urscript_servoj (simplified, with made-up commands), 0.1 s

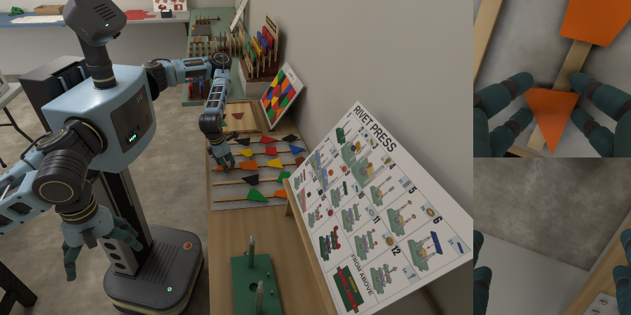R joints 111 113 -81 136 -74 115 164, 250 -403 228, -1 0 -100, 73 68 0, 112, tips 19 -66 131, 19 66 131, -19 66 131, -19 -66 131. L joints 90 47 -112 132 -115 83 41, 360 165 22, 17 16 -97, 67 -74 0, 29, tips 18 22 131, 19 -23 131, -19 -25 131, -19 25 131. Torso joints 674. Base. Camera 595 -650 747, -18 76 -63, 97 22 0
right: servoj([1.9368, 1.9671, -1.4147, 2.3820, -1.2940, 2.0136, 2.8542])
right: rq_move(0)
right: set_thumb([0.019, -0.066, 0.131])
right: set_index([0.019, 0.066, 0.131])
right: set_middle([-0.019, 0.066, 0.131])
right: set_ring([-0.019, -0.066, 0.131])
left: servoj([1.5747, 0.8199, -1.9518, 2.3001, -2.0144, 1.4463, 0.7230])
left: rq_move(188)
left: set_thumb([0.018, 0.022, 0.131])
left: set_index([0.019, -0.023, 0.131])
left: set_middle([-0.019, -0.025, 0.131])
left: set_ring([-0.019, 0.025, 0.131])
set_torso([0.674])
set_base([0.000, 0.000, 0.0000])

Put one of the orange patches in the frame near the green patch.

left: servoj([1.5839, 0.8257, -1.9443, 2.3076, -2.0021, 1.4536, 0.7194])
left: rq_move(197)
left: set_thumb([0.018, 0.020, 0.131])
left: set_index([0.019, -0.021, 0.131])
left: set_middle([-0.019, -0.021, 0.131])
left: set_ring([-0.019, 0.021, 0.131])
set_base([0.000, 0.000, -0.0002])
